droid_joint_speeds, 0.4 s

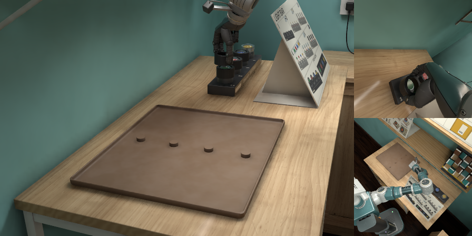R joints 60 116 -86 113 62 -85 130, 184 -618 127, 0 0 -100, -56 -83 0, 51, tips 15 13 124, 24 79 126, 6 78 125, -10 42 56, -22 42 51. Torso joints 777. Base. Camera 1321 112 494, -71 -58 -39, -62 78 -3

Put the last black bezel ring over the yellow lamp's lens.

[0.04, 0.37, -0.29, -0.14, 0.15, 0.18, 0.05, 0.62, 0.000, 0.000, 0.000, 0.000, 0.000, 0.000, 0.000, 0.000, 0.000, 0.000, 0.000, 0.000, 0.000, 0.000, 0.000, 0.001, 0.000, 0.000, 0.000]
